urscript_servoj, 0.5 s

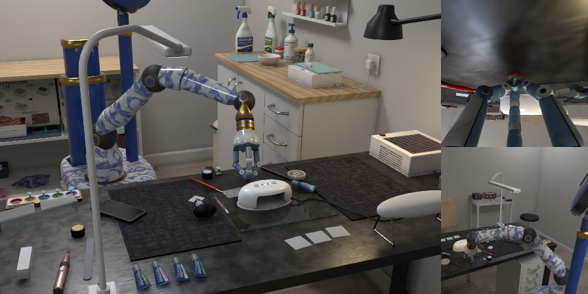R joints -39 38 3 68 -39 64 20, 612 308 773, 53 -24 -81, 73 63 28, 0, tips 0 -7 147, 7 4 146, -6 4 146. Torso joints 229. Base. Camera 1844 -475 1418, -82 45 -35, 48 88 0
servoj([-0.6872, 0.6683, 0.0594, 1.1781, -0.6773, 1.1187, 0.3495])
rq_move(255)
set_thumb([0.000, -0.007, 0.147])
set_index([0.007, 0.004, 0.146])
set_middle([-0.006, 0.004, 0.146])
set_torso([0.229])
set_base([0.000, 0.000, 0.0000])

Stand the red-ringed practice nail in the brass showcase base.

servoj([-0.6841, 0.6570, 0.0674, 1.1122, -0.6608, 1.1822, 0.3007])
set_thumb([0.000, -0.004, 0.145])
set_index([0.002, 0.001, 0.144])
set_middle([-0.003, 0.002, 0.144])
set_base([0.000, 0.000, 0.0001])
